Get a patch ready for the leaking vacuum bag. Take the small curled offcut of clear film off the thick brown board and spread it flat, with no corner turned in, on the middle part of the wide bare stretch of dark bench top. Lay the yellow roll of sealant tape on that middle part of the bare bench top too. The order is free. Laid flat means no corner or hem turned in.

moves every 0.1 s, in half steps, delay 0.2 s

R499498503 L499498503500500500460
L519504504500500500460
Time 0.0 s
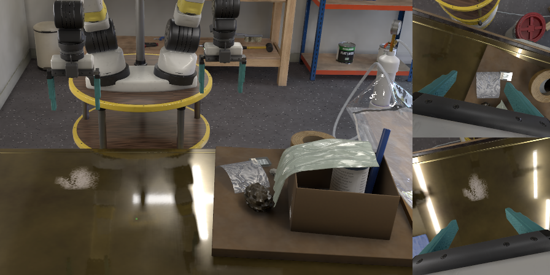C527 R412665613500600500599500512109e403576699 L517665653500600500599500512110e504565735

L548514505500498500460
L575522506500496500500
L593526507500496500500
L600528507499496498463
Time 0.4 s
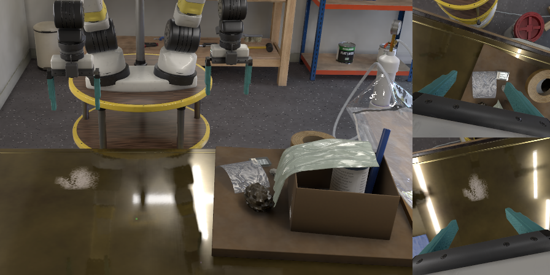C527 R412665613500600500599500512109e403576699 L527667654500600501599500514098e507566733

L601528509499494498500
L599528510
L601528509500496500500
L600528507500494500500
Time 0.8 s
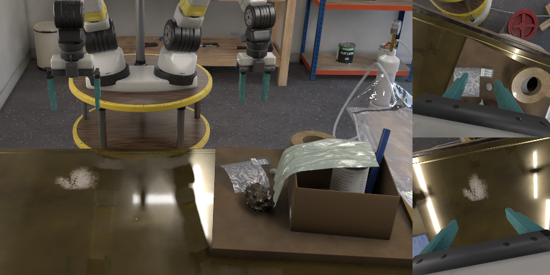C527 R412665613500600500599500512109e403576699 L546673655500600500599500517061e512569730

L600528507499494498500
L601528509499496498500
L599528510499496498500
L598530508499496498500
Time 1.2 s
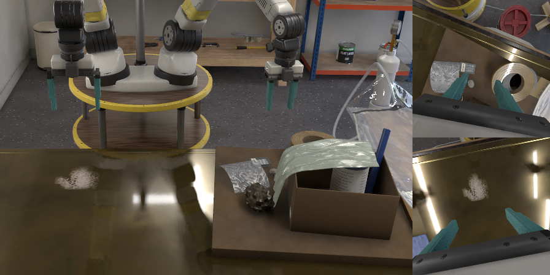C527 R412665613500600500599500512109e403576699 L568680657500600501598500520061e521575724

L598528508499496498500
L598530508499496498500
L595534508497496499500
L585542507500496500500
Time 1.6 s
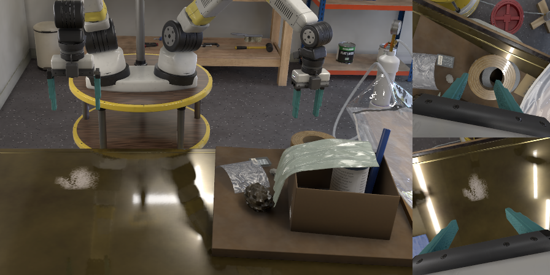C527 R412665613500600500599500512109e403576699 L590686659500600500597500523061e532584719

L575550506
R498500501 L560552504499498498500
L544546505
L524528504
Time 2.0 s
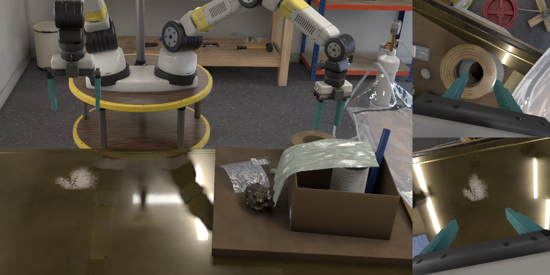C527 R413665613500600500599500512109e403576699 L608697660499600501597501525061e544598715

L507510503
hold
hold
hold
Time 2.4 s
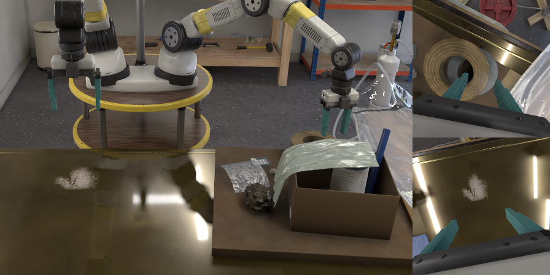C527 R413665613500600500599500512109e403576699 L613702660500600500597500526061e549605714

L498498501
L498500501
L498512501
L497526502
L497532502
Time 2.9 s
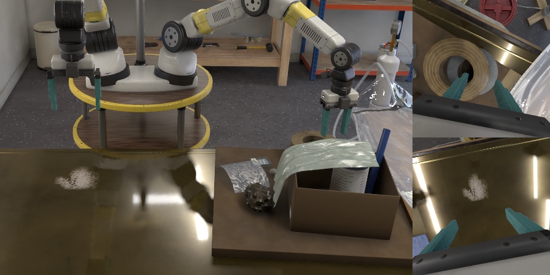C527 R413665613500600500599500512109e403576699 L613703660500600500597500526061e549605714

L498532501
L498528501
L498522501
L497512502
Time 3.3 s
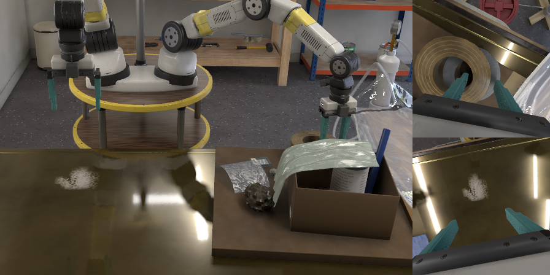C527 R413665613500600500599500512109e403576699 L613710660500600500597500526061e550607713

hold
hold
hold
hold
hold
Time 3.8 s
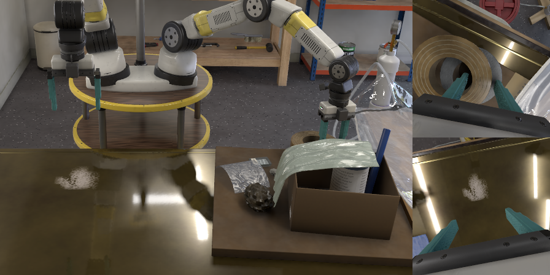C527 R413665613500600500599500512109e403576699 L613712660500600500597500526061e551609712

L497496502
hold
L497496502
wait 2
L499498503500500500460
L499498503500500500460
L497498502500500500460
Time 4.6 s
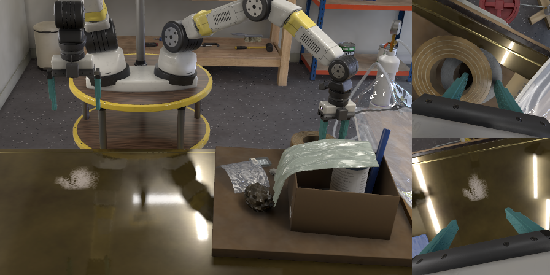C527 R413665613500600500599500512109e403576699 L613712660500600500597500526061e550608712

hold
hold
L498496501500500500460
hold
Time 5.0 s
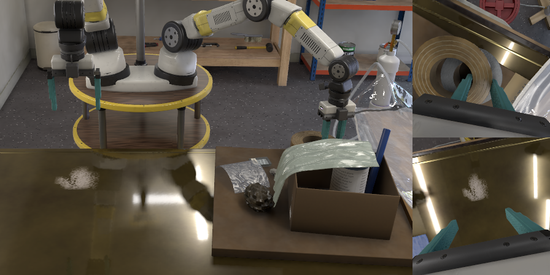C527 R413665613500600500599500512109e403576699 L613712660500600500597500526040e550608712

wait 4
R469498508500504500500 L495464503
R440498514500506500500 L487436501
R418498520499510498500 L452436495
R409500521500512500500 L418458491
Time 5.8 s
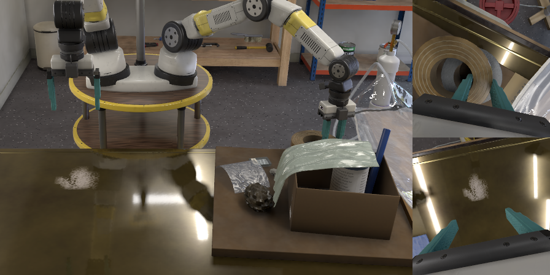C527 R409664613499600500599501511109e401575700 L613708660500600500597500526040e549605713

R401500520500512500500 L400480488
R403500522500512500500 L394496490
R404498521500512500500 L392506491
R403498519500510500500 L394506490
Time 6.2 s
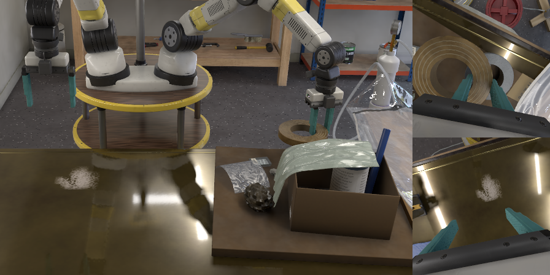C527 R391665617500600500600500503109e395574703 L598701658501600500597499526040e540595714

R403500519500510500500 L394506490
R404500521500512500500 L394506490
R404500521500512500500 L394506490
R410500519500512500500 L393506488
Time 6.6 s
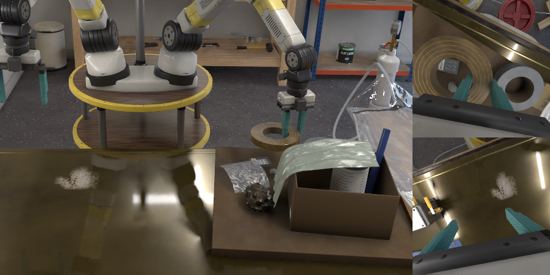C527 R371665620500600500600500495109e388574705 L575703655501600500597499526040e530586714

R428498518500510500500 L393506488
R449498514499506503500 L394506490
R474498507 L394506490
R491498504 L394506490
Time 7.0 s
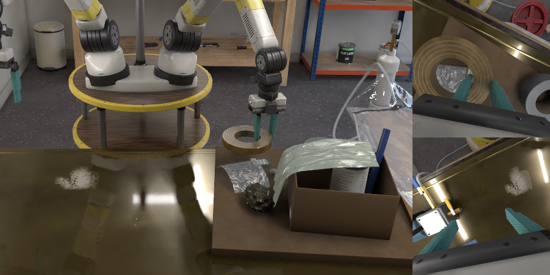C527 R352665624501600500599500486109e382576705 L552706652501600500597499526040e519581713

R499498503500500500500 L395506489
L396506490
L394508490
L394508490
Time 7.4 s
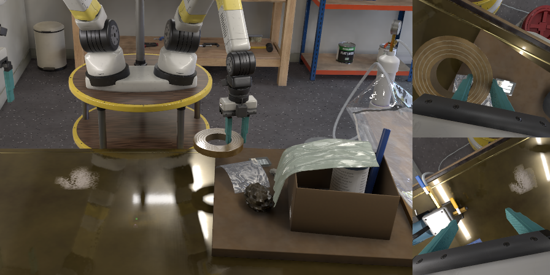C527 R348665625500600500599500485109e381576705 L526708649501600500597499526040e507578710

L394506490
L395506489
L395506489
L396508490
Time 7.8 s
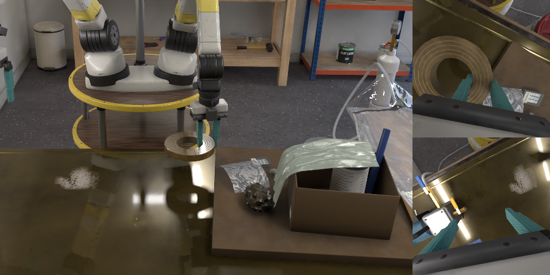C527 R348665625499600500599501485109e381576705 L503710646501600500597499526040e496578707

L395508489
L395506489
L395506489
L396506490
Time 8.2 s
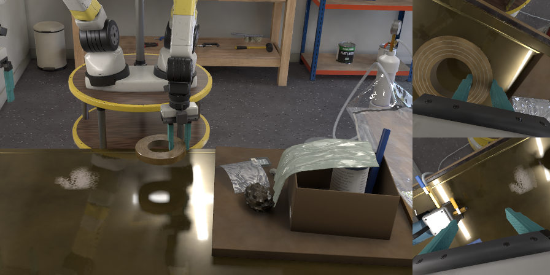C527 R348665625499600500599501485109e381576705 L483712643501600501597499526040e487580704

L396506490
L396506490
L395506489
L395508489
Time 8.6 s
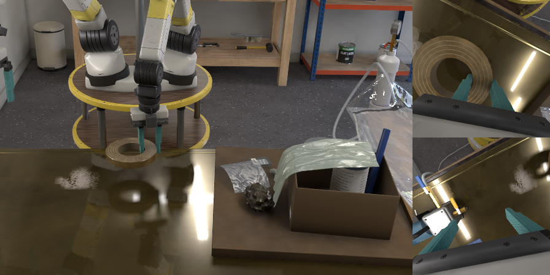C527 R348665625500600500599500485109e381576705 L460714640501600501597499526040e474583700

L396508490
L398508489
L408518490
L424530492
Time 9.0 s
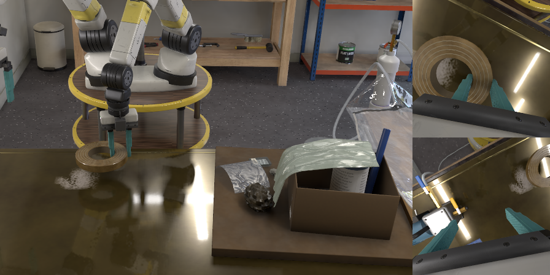C527 R348665625500600500599500485109e381576705 L434717637501600501597499526040e457591697

L452544495
L478552500
L494546502
L498532501
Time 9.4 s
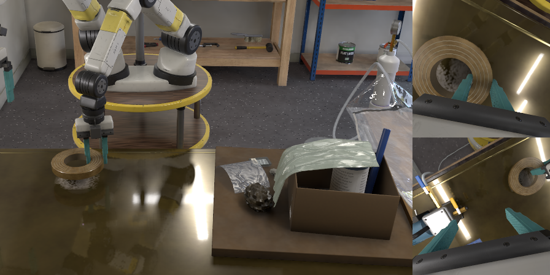C527 R348665625500600500599500485109e381576705 L420724635501600501597499526040e449598694

L501514502
hold
hold
hold
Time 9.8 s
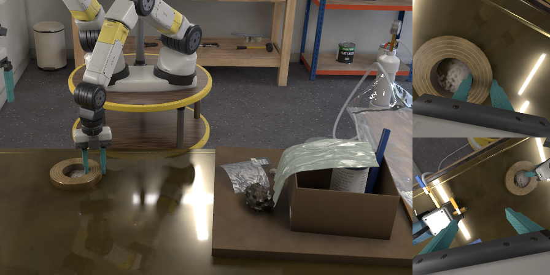C527 R348665625500600500599500485109e381576705 L419732635500600500597500526040e448602692

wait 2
L504498502
R505496504
L506498501
L504498502
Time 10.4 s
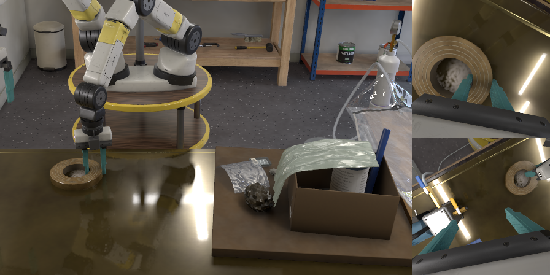C527 R348665625500600500599500485109e381576705 L419732635500600500597500526040e448602692

hold
hold
L501500502500500500515
hold
hold
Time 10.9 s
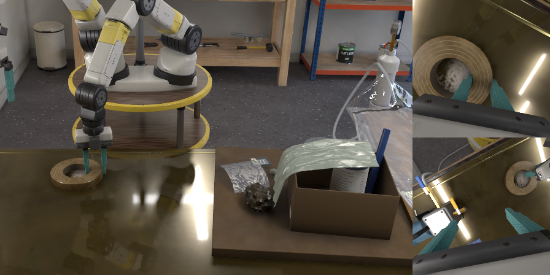C527 R348664625500600500599500485109e381576705 L419732635500600500597500526040e448602692

hold
hold
L502498503
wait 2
L503464501
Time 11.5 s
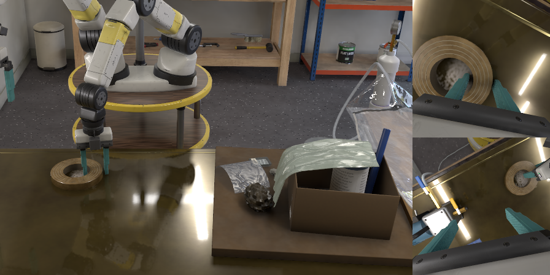C527 R348664625500600500599500485109e381576705 L419732635500600500597500526055e448602691

L508432502498500501500
L537428502497500507500
L568442502496498512500
L593462500495498518500
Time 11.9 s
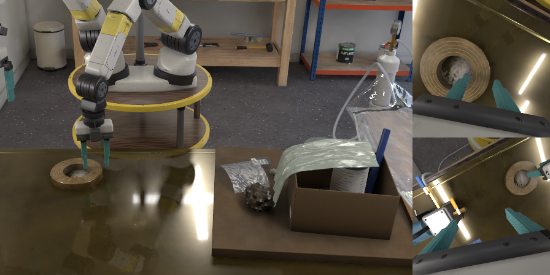C527 R348664625500600500599500485109e381576705 L421723635499600499597501526055e450598694

L603478501494498520500
L607486500494498520500
L605488501494498520500
L605488501494498520500
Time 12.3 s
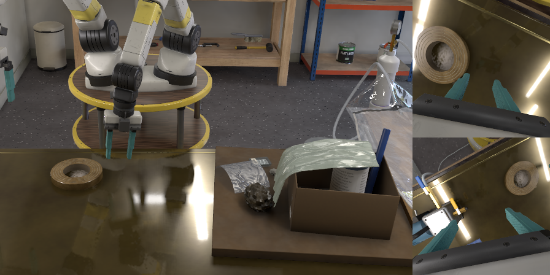C527 R348664625500600500599500485109e381576705 L441716635486599495595515527055e470587697

L608486502494498520500
L607486500493498523500
L605486501493496523500
L608486502494496520500
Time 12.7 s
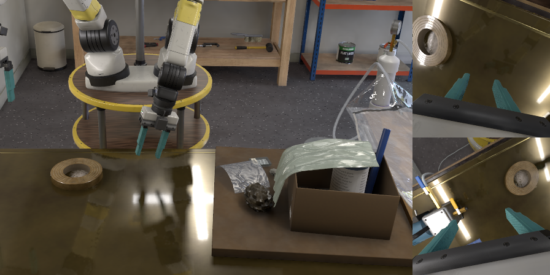C527 R348664625500600500599500485109e381576705 L464713635471595490591531527055e496584700

L608486502494498520500
L607486500494498520500
L607488500494498520500
L607486500492498522500
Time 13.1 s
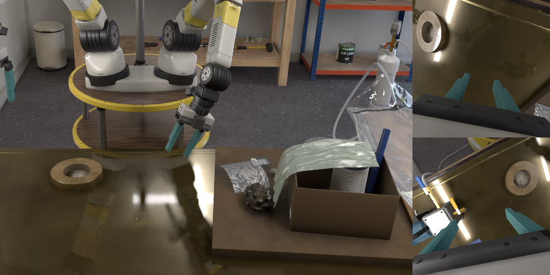C527 R349664625500600500599500485109e381576705 L487710635457589484585546527055e521587707

L606486503492498522500
L605486501494498520500
L605486501494498520500
L605486501492498522500
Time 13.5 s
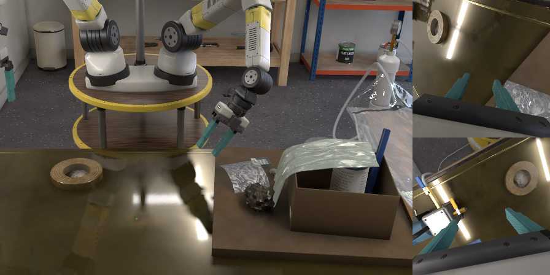C527 R349664625500600500599500485109e381576705 L510708635444580479576560525055e540594715

L605486501492496522500
L605484501494496520500
L605484501494498520500
L604490500492498522500
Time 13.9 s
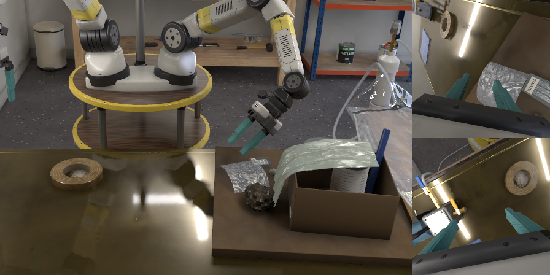C527 R349664625499600500599501485109e381576705 L534704635432569474565572523055e554604721

L593498497494498520500
L550516492495498515500
L504530488497498509500
R497500502 L486522490
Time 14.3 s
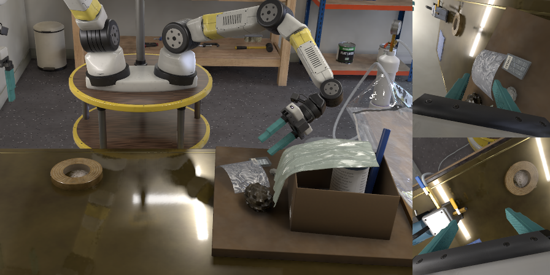C527 R349664625499600500599501485109e381576705 L555703635423557470553582521055e564621721

L492508495500500500500
hold
L499498503
L497500502
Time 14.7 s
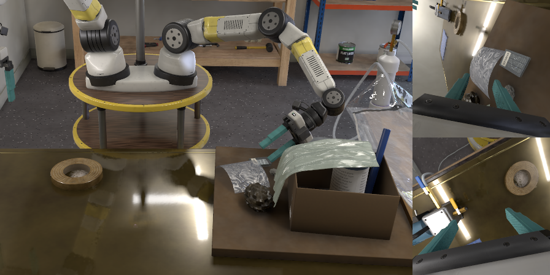C527 R349664625499600500599501485109e381576705 L554707633422554469551584520055e565628720

L483514496
L467526490
L463528486
L464524488
L467522490
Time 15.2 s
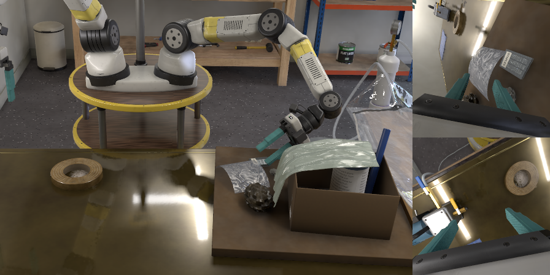C527 R349664625499600500599501485109e381576705 L550711632422554469551584520055e565629718

L472518494
L483508496
hold
hold
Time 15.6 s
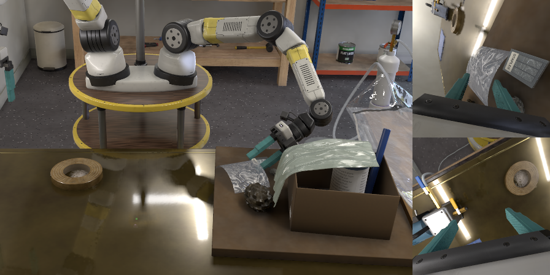C527 R349664625499600500599501485109e381576705 L544716629422554469551584520055e564630716

hold
hold
hold
L497498502
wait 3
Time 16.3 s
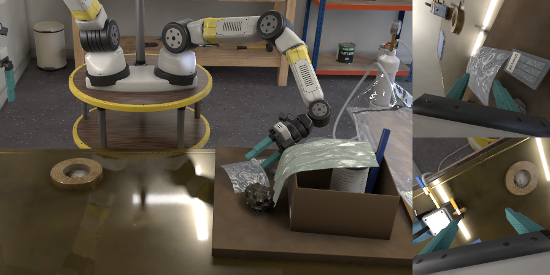C527 R349664625499600500599501485109e381576705 L543716629422555469551584520055e564630716

L499498503500500500460
L499498503500500500460
L499498503500500500460
hold
L498498501
L498498501500500500464
hold
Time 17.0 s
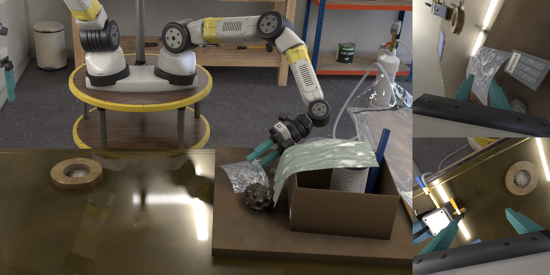C527 R349664625499600500599501485109e381576705 L543716629422554469551584520025e564630716

hold
hold
hold
hold
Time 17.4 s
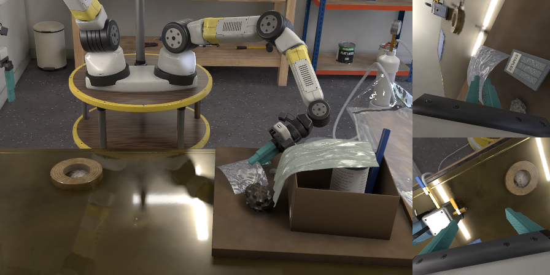C527 R349664625499600500599501485109e381576705 L543716629422554469551584520002e564630716

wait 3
L502466503
L502434503
L485416498
L462418489
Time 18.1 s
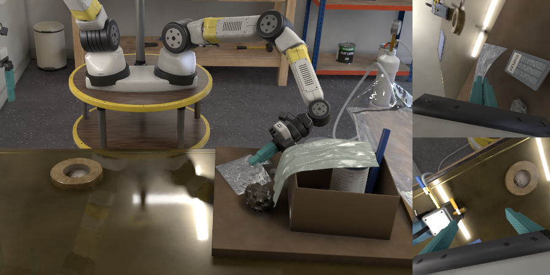C527 R349664625499600500599501485109e381576705 L543711629422554469551584520002e563625717

L451440486
L454466487
L470484493
hold
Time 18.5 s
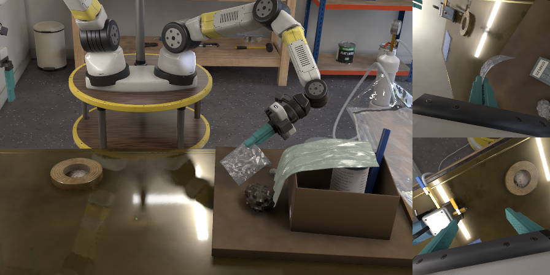C527 R349664625499600500599501485109e381576705 L536697627422555469551584520002e559615718

hold
hold
L470502491500498500500
L438502481500496500500
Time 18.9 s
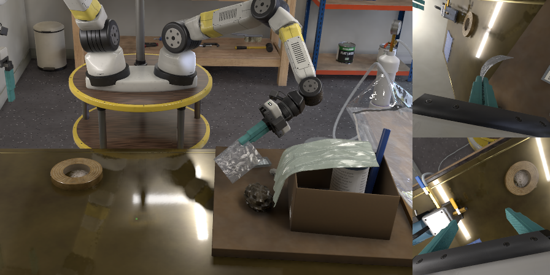C527 R349664625499600500599501485109e381576705 L533696626422554469551584520002e558614718

L413502472499494498500
L402502470499492498500
L400504469500492500500
L400504469500492500500
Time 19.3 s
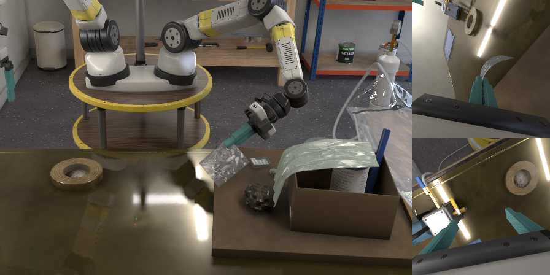C527 R349664625499600500599501485109e381576705 L519697621423555467550584522002e555612716

L401504468500492500500
L400502469500492500500
L400502469498492501500
L398502468498492501500
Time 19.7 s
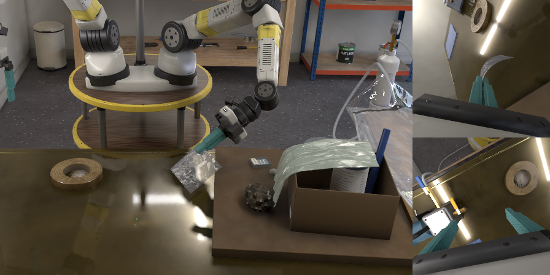C527 R349664625499600500599501485109e381576705 L498698613425555463549584525002e550609711

L401504468500492500500
L401504468500492500500
L401504468499490498500
L400504469499490498500
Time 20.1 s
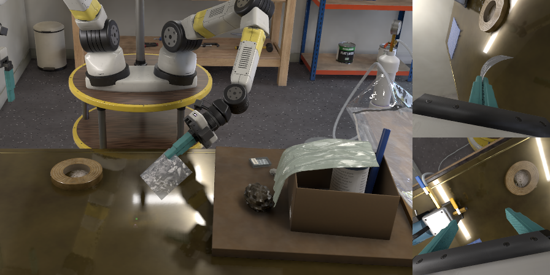C527 R348664625499600500599501485109e381576705 L476699606427554458547584527002e543609704

L400502469500492500500
L401502468500492500500
L401504468498492501500
L401504468498492501500
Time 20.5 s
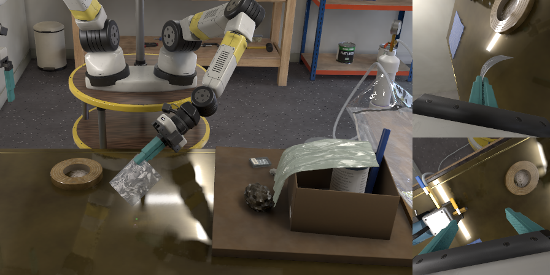C527 R348664625499600500599501485109e381576705 L454700598430555454546584530002e535612695

L402504470500492500500
L404506469500492500500
L412518473500492500500
L424536478498492501500
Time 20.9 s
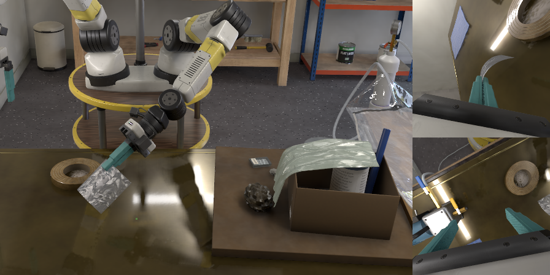C527 R348664625499600500599501485109e381576705 L432702590433555450544584533002e523616686

L455556486
L485570495
L500568500
L502558503500500500500
